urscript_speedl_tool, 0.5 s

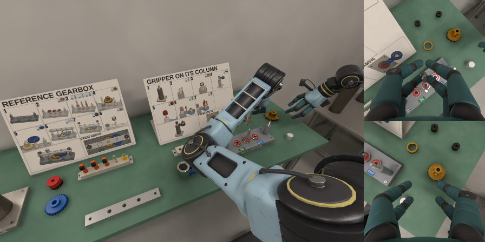R 497 479 610, -39 88 28, 57 0 82, 46, tips 19 -32 131, 19 31 131, -19 31 131, -19 -31 131. L 285 430 567, 14 87 47, 96 0 -28, 3, tips 19 10 131, 19 -10 131, -19 -11 132, -19 11 132. Base. Camera 588, -2 66 75, 100 3 0

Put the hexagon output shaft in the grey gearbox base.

speedl(in_tool([0.000, 0.000, 0.000, 0.00, 0.00, 0.00]), a=5) # right
rq_move(149) # right
set_thumb([0.000, 0.000, 0.000]) # right
set_index([0.000, 0.000, 0.000]) # right
set_middle([0.000, 0.000, 0.000]) # right
set_ring([0.000, 0.000, 0.000]) # right
speedl(in_tool([-0.043, 0.053, 0.044, -0.08, 0.00, 0.14]), a=5) # left
rq_move(247) # left
set_thumb([0.000, 0.000, 0.000]) # left
set_index([0.000, 0.000, 0.000]) # left
set_middle([0.000, 0.004, -0.002]) # left
set_ring([0.000, -0.004, -0.002]) # left
set_base([0.000, 0.000, 0.000])
